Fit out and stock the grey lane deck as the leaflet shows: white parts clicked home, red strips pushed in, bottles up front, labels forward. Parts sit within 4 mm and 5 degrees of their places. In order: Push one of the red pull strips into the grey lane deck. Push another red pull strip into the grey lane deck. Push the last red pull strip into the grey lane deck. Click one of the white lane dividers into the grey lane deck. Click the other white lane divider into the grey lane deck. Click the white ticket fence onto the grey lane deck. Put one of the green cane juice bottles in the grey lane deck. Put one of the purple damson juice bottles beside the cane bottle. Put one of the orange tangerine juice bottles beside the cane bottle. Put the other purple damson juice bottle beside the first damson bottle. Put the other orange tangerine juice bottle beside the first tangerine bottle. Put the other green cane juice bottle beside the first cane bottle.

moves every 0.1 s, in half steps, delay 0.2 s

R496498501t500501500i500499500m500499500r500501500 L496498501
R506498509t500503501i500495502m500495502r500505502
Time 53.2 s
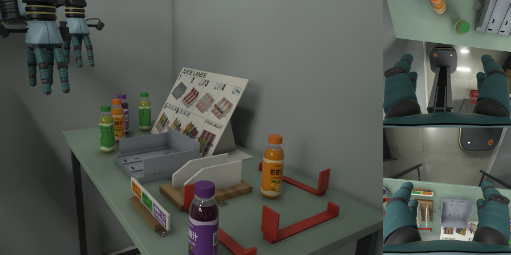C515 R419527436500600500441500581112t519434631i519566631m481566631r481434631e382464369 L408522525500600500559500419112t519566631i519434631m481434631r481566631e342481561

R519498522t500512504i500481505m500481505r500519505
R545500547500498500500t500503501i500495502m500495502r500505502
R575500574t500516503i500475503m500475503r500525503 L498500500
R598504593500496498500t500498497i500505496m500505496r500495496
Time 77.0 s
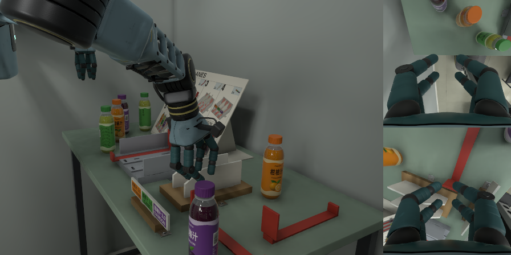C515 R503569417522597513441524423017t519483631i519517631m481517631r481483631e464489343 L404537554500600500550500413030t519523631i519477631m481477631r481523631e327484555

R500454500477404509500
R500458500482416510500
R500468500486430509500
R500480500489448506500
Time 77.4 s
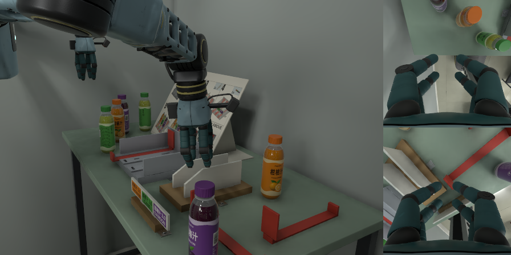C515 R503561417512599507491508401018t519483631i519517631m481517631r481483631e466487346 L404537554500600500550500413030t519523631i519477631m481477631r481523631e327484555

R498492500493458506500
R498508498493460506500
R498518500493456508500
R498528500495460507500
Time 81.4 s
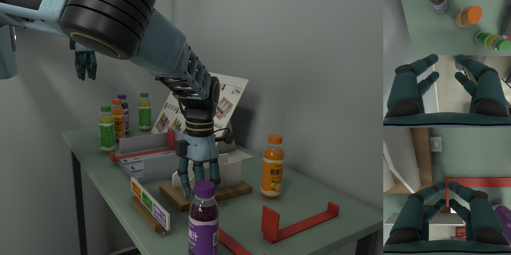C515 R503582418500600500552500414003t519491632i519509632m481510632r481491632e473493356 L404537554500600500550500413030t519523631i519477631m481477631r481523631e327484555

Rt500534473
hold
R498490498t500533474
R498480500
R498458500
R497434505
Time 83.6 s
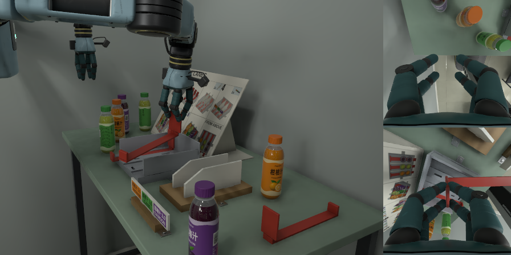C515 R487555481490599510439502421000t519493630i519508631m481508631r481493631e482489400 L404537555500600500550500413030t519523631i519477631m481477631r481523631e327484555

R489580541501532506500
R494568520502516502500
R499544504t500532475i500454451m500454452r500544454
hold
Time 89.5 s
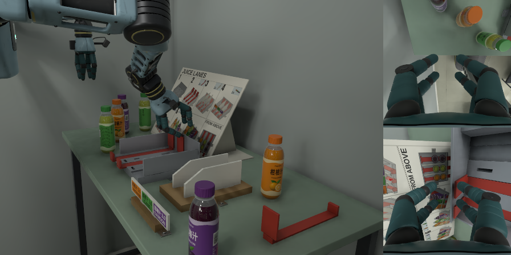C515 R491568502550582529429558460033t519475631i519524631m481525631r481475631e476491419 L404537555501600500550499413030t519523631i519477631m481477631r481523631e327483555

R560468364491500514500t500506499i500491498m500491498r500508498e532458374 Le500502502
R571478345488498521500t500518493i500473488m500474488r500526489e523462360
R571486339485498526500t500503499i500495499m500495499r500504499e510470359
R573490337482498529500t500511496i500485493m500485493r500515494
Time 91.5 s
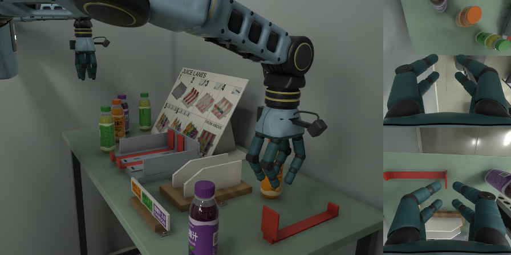C515 R538563395499600500416500446018t519483631i519517631m481517631r481483631e475484359 L404537554500600500550500413030t519523631i519477631m481477631r481523631e327484555

hold
hold
R498498500
R497498503
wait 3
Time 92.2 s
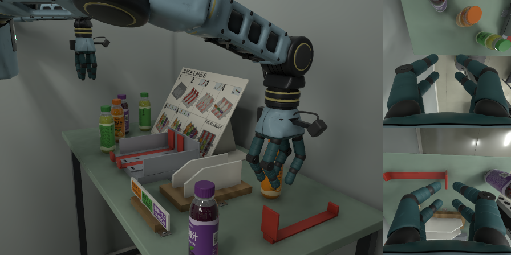C515 R538563395500600500416500447018t519483631i519517631m481517631r481483631e475484359 L404537554500600500550500413030t519523631i519477631m481477631r481523631e327484555

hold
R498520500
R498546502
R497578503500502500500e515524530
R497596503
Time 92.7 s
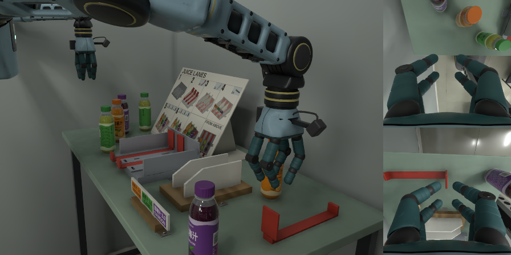C515 R538563396500600500416500447018t519483631i519517631m481517631r481483631e475484359 L404537554500600500550500413030t519523631i519477631m481477631r481523631e327484555

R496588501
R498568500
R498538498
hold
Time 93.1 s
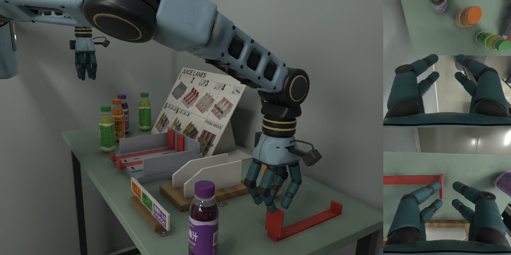C515 R538576396499600500415499447018t519483631i519517631m481517631r481483631e477489364 L404537554500600500550500413030t519523631i519477631m481477631r481523631e327484555

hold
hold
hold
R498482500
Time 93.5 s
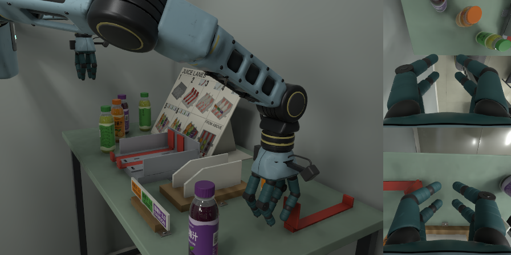C515 R538582396500600500415499447018t519483631i519517631m481517631r481483631e478491366 L404537554500600500550500413030t519523631i519477631m481477631r481523631e327484555

R498460502
R499426516
R501404534500498500500
R505406562
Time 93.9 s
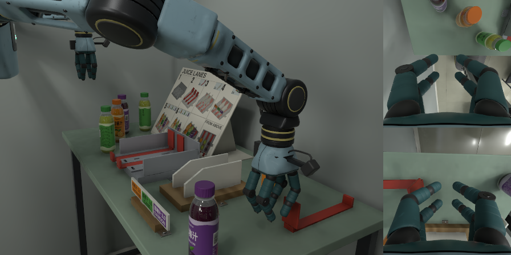C515 R538579396500600500415500447018t519483631i519517631m481517631r481483631e477490365 L404537554500600500550500413030t519523631i519477631m481477631r481523631e327484555

R508424582500496500500
R508454584
R507476568
R503492540
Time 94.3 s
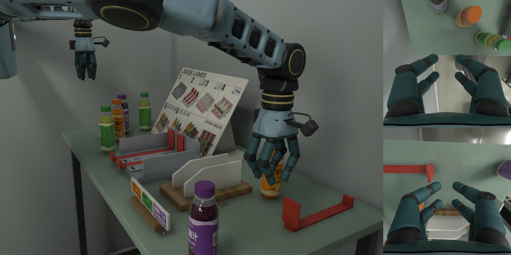C515 R539565405500600500416500446018t519483631i519517631m481517631r481483631e478485366 L404537554500600500550500413030t519523631i519477631m481477631r481523631e327484555

hold
hold
R498498498
hold
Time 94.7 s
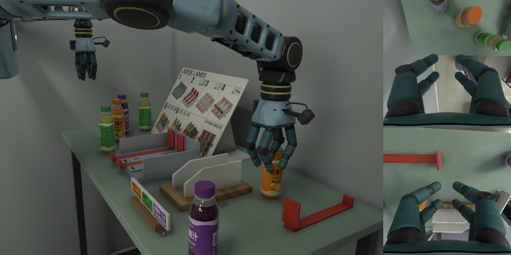C515 R540563414500600499416500446018t519483631i519517631m481517631r481483631e480484372 L404537554500600500550500413030t519523631i519477631m481477631r481523631e327484555

hold
B502496500
B506485500
B511473500
B513468500
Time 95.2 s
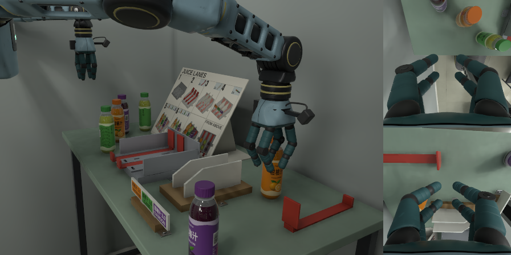C515 R540562414500600500416500446018t519483631i519517631m481517631r481483631e481484371 L404537554501600500550499413030t519523631i519477631m481477631r481523631e327484555

B511474500
B505487500
hold
hold
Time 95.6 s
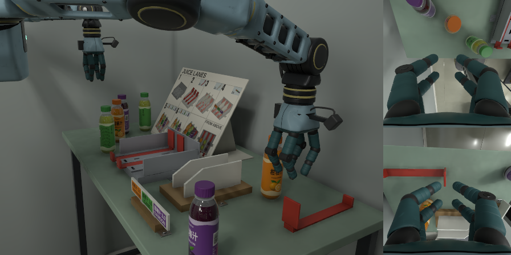C515 R551564405500600500416500446018t519483631i519517631m481517631r481483631e490484364 L415536546500600500550500413030t519523631i519477631m481477631r481523631e337484548

hold
hold
hold
hold
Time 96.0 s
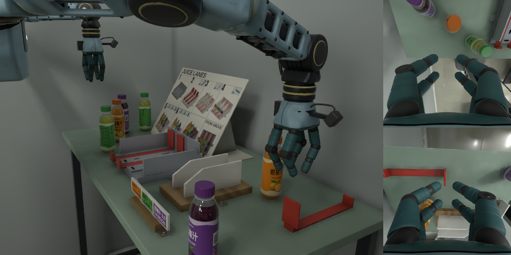C515 R549561407501600499416500445018t519483631i519517631m481517631r481483631e490484363 L413537547501600499550499413030t519523631i519477631m481477631r481523631e337483547

hold
hold
hold
hold
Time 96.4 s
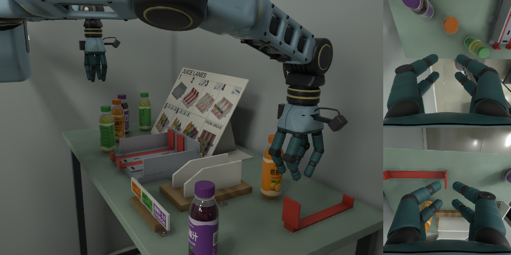C515 R551563406500600500416500446018t519483631i519517631m481517631r481483631e491484364 L415537546500600500550500413030t519523631i519477631m481477631r481523631e337484547

hold
R500504498
R500522498
R502544500500502500500
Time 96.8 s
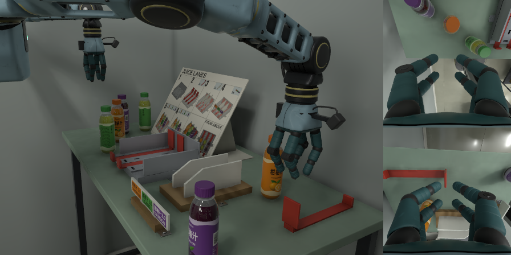C515 R550563406500600500416500446018t519483631i519517631m481517631r481483631e491484364 L414537546500600500550500413030t519523631i519477631m481477631r481523631e337484547

R502576502500504500500
R504596501500504500500
R502592500
R500570500
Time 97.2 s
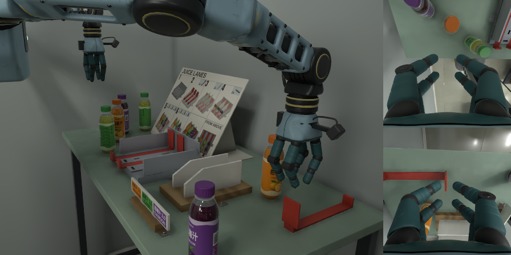C515 R551569406500600500416499446018t519483631i519517631m481517631r481483631e491487366 L414537546501600500550500413030t519523631i519477631m481477631r481523631e337484547

R498540498
hold
hold
hold
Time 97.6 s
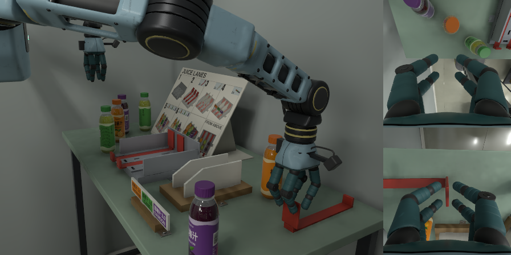C515 R552582406499600500415499447018t519483631i519517631m481517631r481483631e491495372 L414537546500600500550500413030t519523631i519477631m481477631r481523631e337484547

hold
Rt500503499i500497499m500496499r500504499
Rt500511496i500486495m500485494r500515494
Rt500505500i500496500m500496500r500504500
Rt500503501i500498501m500498501r500502501
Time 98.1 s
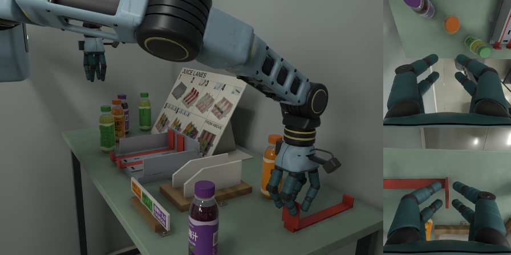C515 R552583406500600500415500447017t519483631i519517631m481516631r481484631e491495372 L414537546500600500550500413030t519523631i519477631m481477631r481523631e337484547

Rt500502500i500496499m500496499r500505499
R498498498t500519490i500473485m500472484r500528484
Rt500530479i500458466m500458465r500542465
Rt500532476i500457459m500456458r500544457
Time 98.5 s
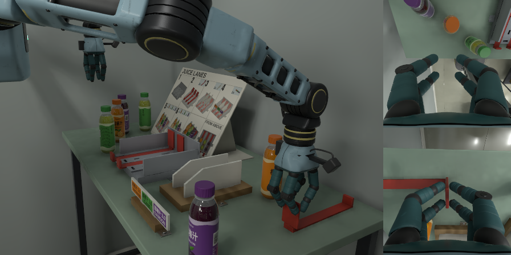C515 R551583406500600500415500447006t519489631i519511630m481511630r481489630e491495371 L414537546500600500550500413030t519523631i519477631m481477631r481523631e337484547

Rt500531477i500458460r500543458
R498496498
R498490498t500530478
R498478498
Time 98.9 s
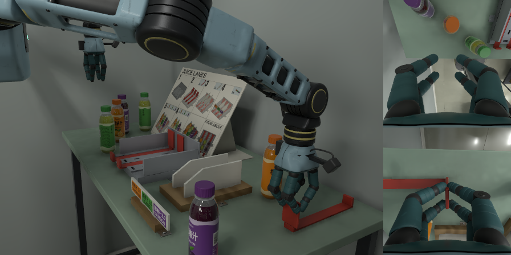C515 R551583406500600500415500447000t519493629i519507629m481508629r481493629e491495371 L414537546500600500550500413030t519523631i519477631m481477631r481523631e337484547

R498452498502498500500
R498422500502494500500
R497384503500484500500
R495354505498470498500
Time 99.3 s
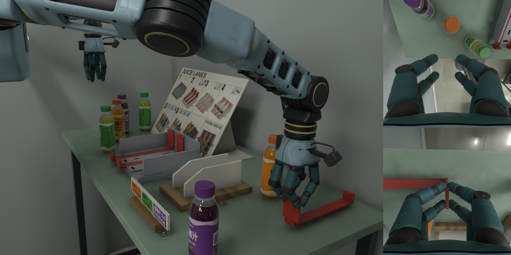C515 R551580406500600500415500447000t519493629i519507629m481507629r481493629e491493370 L414537546500600500550500413030t519523631i519477631m481477631r481523631e337484547

R492336508496450499500
R486330513496430501500e492430481
R480332521494412501500
R474338530492404502500
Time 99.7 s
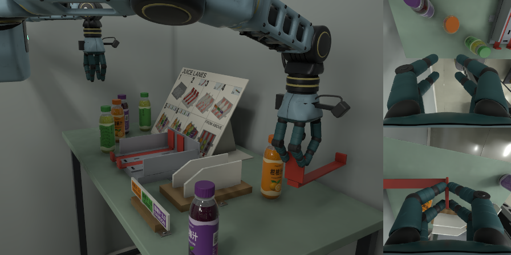C515 R551554407501600499427500431000t519493629i519507629m481507629r481493629e490483363 L414537546500600500550500413030t519523631i519477631m481477631r481523631e337484547

R467354538492404502500
R463374545493412504500
R457404554493420504500
R449428564493426504500
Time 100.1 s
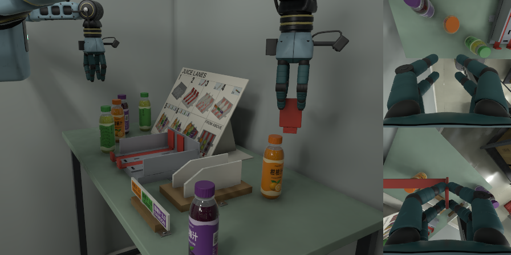C515 R547528412503600496473497404000t519493629i519507629m481507629r481493629e489473362 L414537546500600500550500413030t519523631i519477631m481477631r481523631e337483547

R435456580493426504500
R425476596493420506500e504480548
R410490614493408506500e507484562
R403496626492400508500e507486578
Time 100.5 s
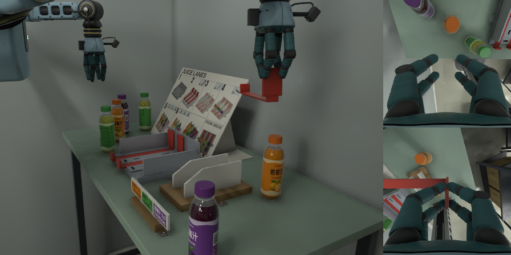C515 R540517422503600493511493401000t519493629i519507629m481507629r481493629e489468366 L414537546500600500550500413030t519523631i519477631m481477631r481523631e337483547

R396500631492394508500e505488591
R394504634490392510500
R396512631490394510500
R399522626490396510500
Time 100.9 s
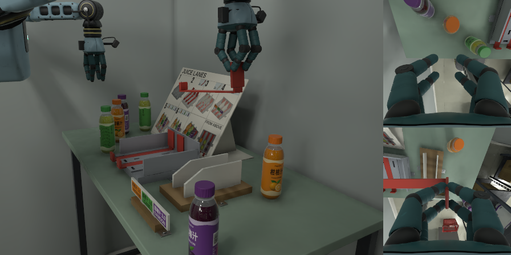C515 R522516445505599489569489428000t519492629i519507629m481507629r481493629e490465378 L414537546500600500550500413030t519523631i519477631m481477631r481523631e337484547

R407536617492402512500
R415546607492408512500
R424560594492416512500
R434574582492420512500
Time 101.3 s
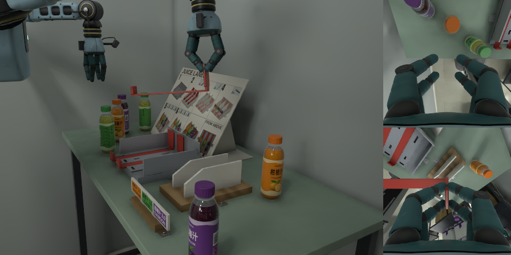C515 R506520466506599485598491481000t519492629i519507629m481507629r481493629e489465396 L414537547500600500550500413030t519523631i519477631m481477631r481523631e337484547

R442596572494426510500
R450618562494432510500t500529479r500543457
R461638547495446507500
R472646531497460507500
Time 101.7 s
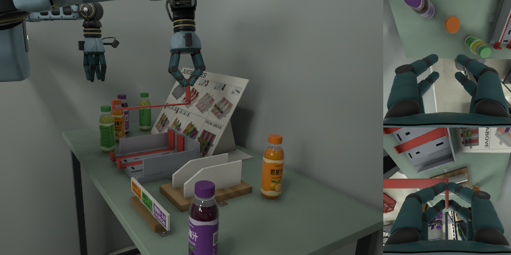C515 R495533481507598483596498527000t519492629i519507629m481507629r481493629e485472412 L414537547500600500550500413030t519523631i519477631m481477631r481523631e337484547

R485628514499476504500
R495596503
R500554498502496500500
hold
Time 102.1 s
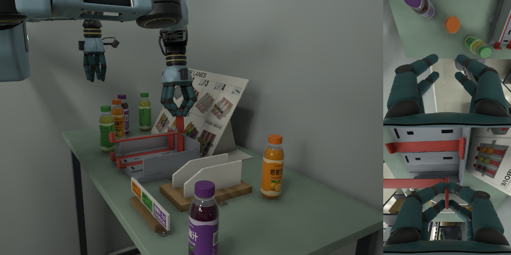C515 R490556487507598481587503549000t519492629i519507629m481507629r481493629e481484422 L414537547500600500550500413030t519523631i519477631m481477631r481523631e337484547

R499506496
hold
hold
hold
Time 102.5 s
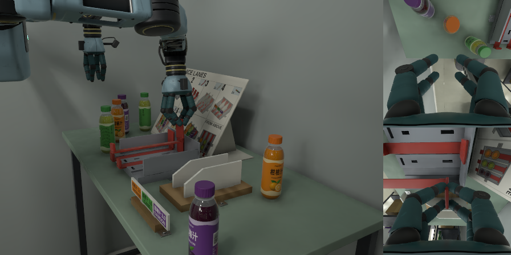C515 R490561487507598482587503549000t519492629i519507629m481507629r481493629e480488422 L414537546501600500550500413030t519523631i519477631m481477631r481523631e337484547

hold
hold
R501498496
R501498494
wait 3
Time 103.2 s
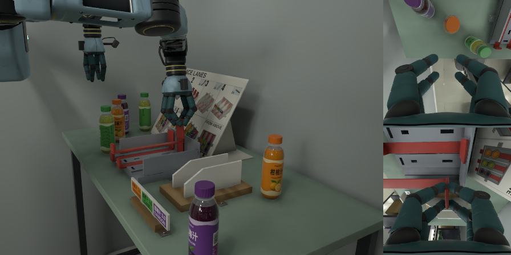C515 R491561486507598482587502549000t519492629i519507629m481507629r481493629e480488422 L414537547501600500550500413030t519523631i519477631m481477631r481523631e337484547

R499518496
R499538494500500498500
R497554495
R497558495500500498500
R495558495500500498500
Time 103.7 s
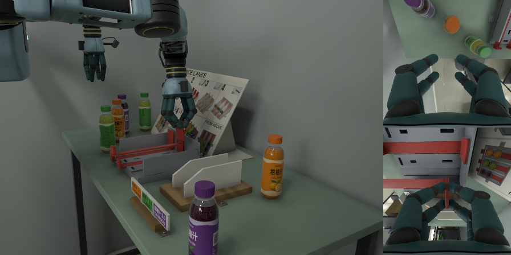C515 R491564486508598482587502549000t519492629i519507629m481507629r481493629e480489422 L414537546501600500550500413030t519523631i519477631m481477631r481523631e337484547

R496556493
R497544495500500498500
R497530497
R496516501
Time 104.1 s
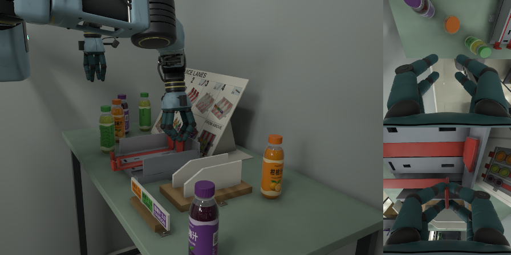C515 R490574486509598481587502549000t519492629i519507629m481507629r481493629e478494424 L414537547501600500550500413030t519523631i519477631m481477631r481523631e337484547

R495508505502502500500t500529480m500457458r500543456
R498504500509502504500
R502502491518500508500
R506504482525500513500e541492444
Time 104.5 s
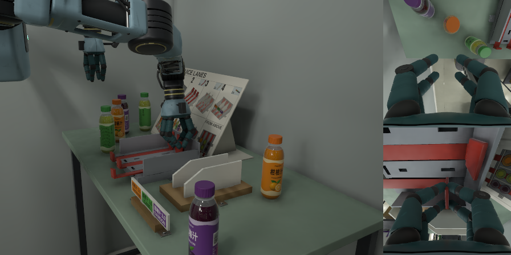C515 R490578486509598481587501549000t519492629i519507629m481507629r481493629e477497425 L414537546501600500550500413030t519523631i519477631m481477631r481523631e337484547

R508504480528500516500
R507504484521500512500
hold
hold
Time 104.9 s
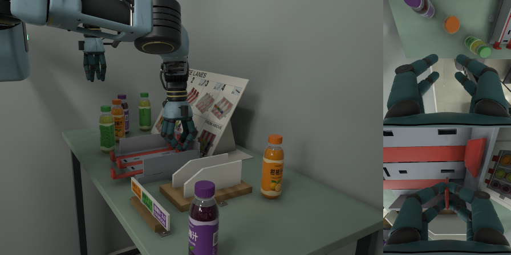C515 R490579485504599491587501549000t518492629i519507629m481507629r481493629e482496417 L414537546501600500550499413030t519523631i519477631m481477631r481523631e337483547

hold
hold
hold
R501498496504500499500t500516492i500475484m500473483r500527482
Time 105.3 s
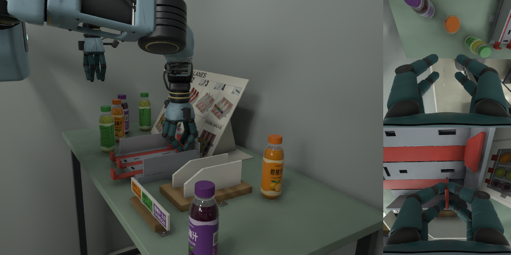C515 R491579484500600498587501549000t518492629i519507629m481507629r481493629e484496414 L414537546501600500550499413030t519523631i519477631m481477631r481523631e337483547

R503492495507498496500t500500501i500501500m500501500r500501500
R503490495513498485500t500498500i500502500m500502500r500498500
R501488496517500474500t500500499i500500499m500500499r500500499
R499488496519500465500t500498499i500501499m500501499r500498499
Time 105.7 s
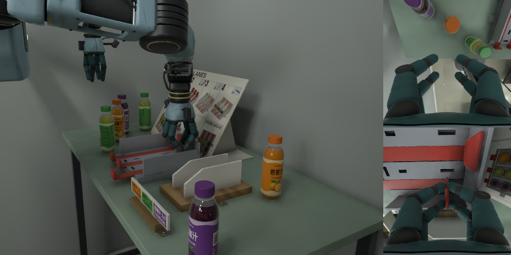C515 R491579484502600500587498549002t518491630i519509629m481509630r481491630e485495413 L414537547500600500550499413030t519523631i519477631m481477631r481523631e337483547

R497488497522500462500t500500499i500499499m500499499r500500499
R499488496522500460500t500490501i500509501m500509501r500490501
R500488498524500460500i500511501m500510501r500490501
R502488500524500460500t500489502i500513502m500513502r500488502
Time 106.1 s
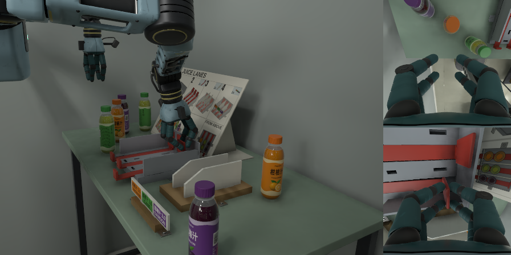C515 R492577484519598510585479548005t518489629i519511629m481511629r481489629e487491409 L414537546501600500550499413030t519523631i519477631m481477631r481523631e337483547

R505490503524500462500t500493501m500508501r500492501
R514490507519500467500t500495501m500505501
R523494513513500477500r500497500
R532496517507500486500
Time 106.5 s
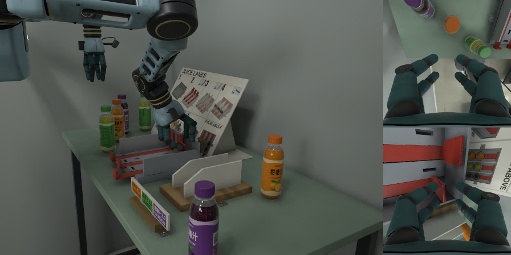C515 R493575485541588523577453544029t518478631i519523631m481522631r481478631e488488408 L414537546500600500550499413030t519523631i519477631m481477631r481523631e337483547

R535498519m500501500
R530498514
R523498509
hold
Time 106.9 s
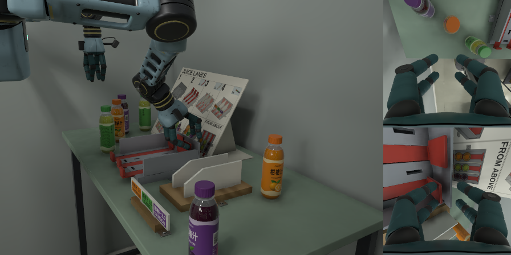C515 R499574488550582528571443541033t518475631i519524631m481524631r481475631e488489409 L414537547500600500550500413030t519523631i519477631m481477631r481523631e337483547

hold
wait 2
R495492495
R490482492
R490464492
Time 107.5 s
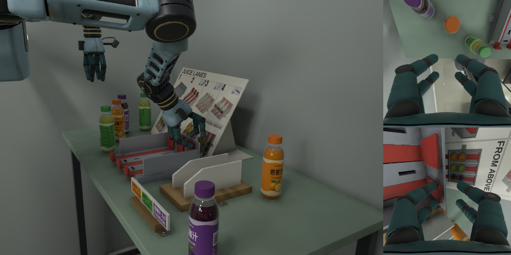C515 R501574489550582528571443541033t518475631i519524631m481525631r481475631e487489409 L414537546501600500550500413030t519523631i519477631m481477631r481523631e337483547

R496450493500502502500t500501500m500499500
R501442487504510507500t500506498i500492498m500491498r500508498
R509444477508524517500t500505500i500496500m500495500r500504500
R515454466512542528500i500496500r500504500
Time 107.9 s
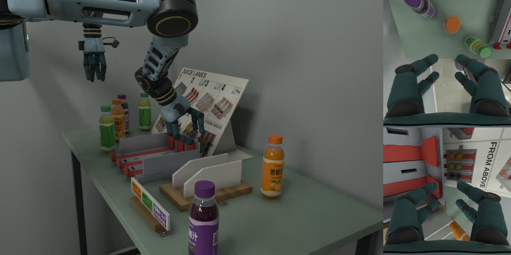C515 R500570488550582528571443541033t518475631i519524631m481525631r481475631e488486408 L414537547500600500550499413030t519523631i519477631m481477631r481523631e337483547

R520464459517558539500t500507498i500489497m500488496r500511497
R522474452517574548500t500503500i500497500m500497500r500503500e513498454 Le502502502
R525480447517584550500t500507498i500490497m500489497r500510497e511500455
R527486445513592550500t500513495i500481492m500481492r500519492
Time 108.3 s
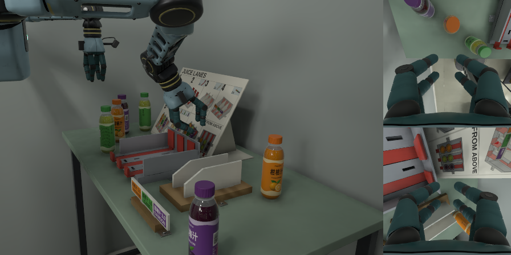C515 R502561484543587524585452521020t518481631i519518630m481518630r481482630e490483401 L414537546501600500550499413030t519523631i519477631m481477631r481523631e337483547

R528488441509594549500t500502500i500497500m500497500r500503500
R528492441504596546500t500495503i500508504m500509504r500493504
R528494441499596543500m500511504
R526496441494596540500i500508503
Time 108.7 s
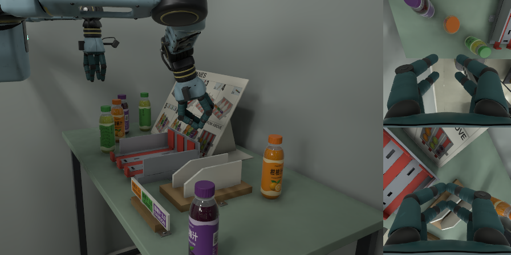C515 R506559475526596514593479471000t518491627i519505626m481506627r481493627e492483394 L414537546501600500550499413030t519523631i519477631m481477631r481523631e337484547

R526496441491588535500r500497501
R523498444491568526500t500499500
R520498451493544516500
R513500466495522507500
